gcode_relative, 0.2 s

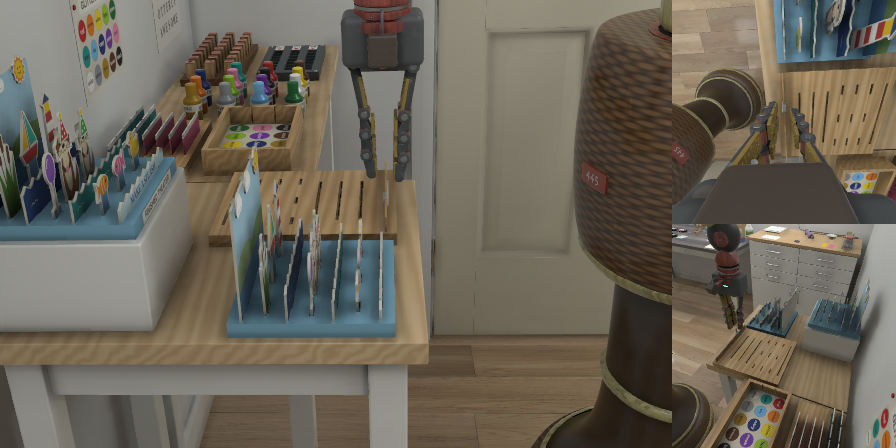R 512 31 884, -1 0 -100, 95 -32 -1, 19. Camera 808 943 1261, -22 -87 -43, -96 26 -4

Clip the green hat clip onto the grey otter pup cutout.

G91 G1 X-0.5 Y0.0 Z-16.4
